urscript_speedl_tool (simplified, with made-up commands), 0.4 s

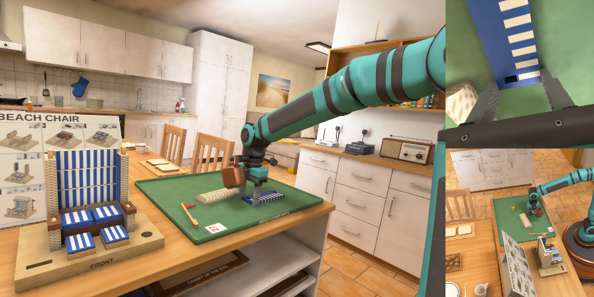R 119 316 787, 0 100 0, 60 0 -80, 57. Base. Camera 1136, 2 18 98, 100 -9 0

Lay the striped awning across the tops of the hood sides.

speedl(in_tool([-0.034, -0.003, -0.128, 0.00, 0.00, 0.00]), a=5)
rq_move(145)
set_base([0.000, 0.000, 0.000])
